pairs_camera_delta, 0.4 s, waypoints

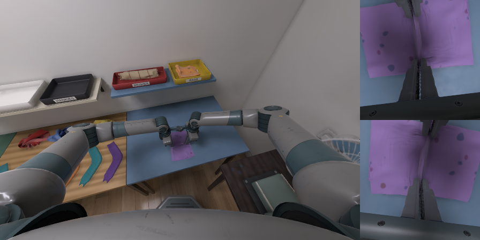R 48 162 868, -17 64 75, -20 -77 61, 4. L -57 174 854, 17 58 79, 19 77 -61, 4. Base. Head 0 52. Camera 807, 0 -62 -79

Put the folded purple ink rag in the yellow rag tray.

R: position x=+7 y=-114 z=-115 rotation rx=+0.1 ry=-0.3 rz=-0.3 grip=-4 | L: position x=+7 y=-113 z=-115 rotation rx=+0.1 ry=-0.3 rz=-0.4 grip=+2 | base forward=+0 left=+0 turn_left=+0.0 | head pan=+0.0 tilt=-0.1
